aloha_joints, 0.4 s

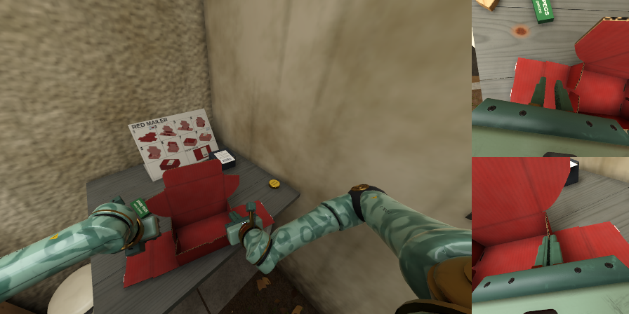R joints 62 48 -100 124 10 -94 131, 493 -188 53, 90 -2 -44, -3 -100 -2, 2. L joints 78 32 -85 111 78 -98 108, 508 88 90, 42 -8 -91, -6 -100 6, 19. Torso joints 302. Base. Head -26 34. Camera 160 -38 557, 75 -36 -56, -43 -90 0
[1.353, 0.554, -1.475, 1.943, 1.359, -1.713, 1.878, 0.17, 1.073, 0.836, -1.738, 2.157, 0.180, -1.645, 2.281, 0.02, 0.302, 0.000, 0.000, 0.000, -0.448, 0.588]

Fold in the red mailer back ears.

[1.362, 0.742, -1.375, 1.762, 1.689, -1.608, 1.454, 0.06, 1.073, 0.836, -1.738, 2.154, 0.176, -1.642, 2.285, 0.00, 0.302, 0.000, 0.000, 0.000, -0.448, 0.588]
